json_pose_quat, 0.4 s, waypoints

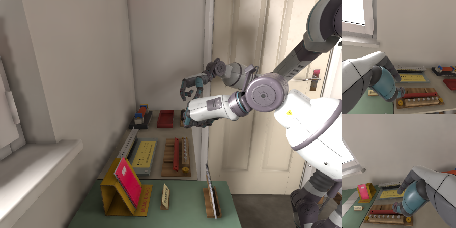R 645 -192 218, 14 76 -64, 99 -13 7, 15, tips 22 32 153, 23 81 155, 8 54 93. L 630 153 228, 16 -66 -74, -98 -15 -8, 9, tips 22 -35 152, 24 -76 154, 9 -54 92. Base. Camera 672 771 485, 6 -94 -34, -100 -6 -2
{"right": {"position": [0.645, -0.192, 0.218], "rotation": [0.256, -0.670, -0.610, -0.338], "gripper": 0.015, "thumb": [0.022, 0.032, 0.153], "index": [0.023, 0.081, 0.155], "middle": [0.008, 0.054, 0.093]}, "left": {"position": [0.630, 0.153, 0.228], "rotation": [0.206, 0.698, -0.617, 0.299], "gripper": 0.009, "thumb": [0.022, -0.035, 0.152], "index": [0.024, -0.076, 0.154], "middle": [0.009, -0.054, 0.092]}, "base": [0.000, 0.000, 0.000]}

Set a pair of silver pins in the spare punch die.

{"right": {"position": [0.654, -0.171, 0.148], "rotation": [0.244, -0.662, -0.663, -0.250], "gripper": 0.007, "thumb": [0.022, 0.037, 0.152], "index": [0.023, 0.079, 0.154], "middle": [0.008, 0.055, 0.093]}, "left": {"position": [0.654, 0.095, 0.158], "rotation": [0.194, 0.683, -0.672, 0.209], "gripper": 0.012, "thumb": [0.022, -0.035, 0.154], "index": [0.023, -0.081, 0.155], "middle": [0.008, -0.054, 0.093]}}
